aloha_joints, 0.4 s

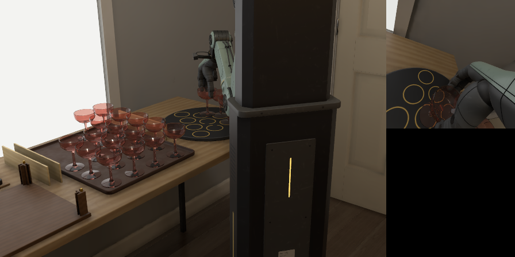R joints 3 24 99 4 -86 -6, 706 -2 930, 0 0 -100, 100 6 0, 74, tips 19 6 149, 31 100 150, 8 100 150, -14 51 67. Torso joints 651. Camera -1223 454 1509, 92 -19 -35, -21 -98 -3
[0.057, 0.411, 1.730, 0.067, -1.498, -0.098, 0.64, 0.019, 0.006, 0.149, 0.031, 0.100, 0.150, 0.008, 0.100, 0.150, -0.014, 0.051, 0.067, 0.651]

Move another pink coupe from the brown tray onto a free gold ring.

[0.054, 0.387, 1.718, 0.062, -1.455, -0.090, 0.52, 0.020, 0.018, 0.149, 0.030, 0.092, 0.150, 0.008, 0.094, 0.149, -0.014, 0.051, 0.067, 0.651]
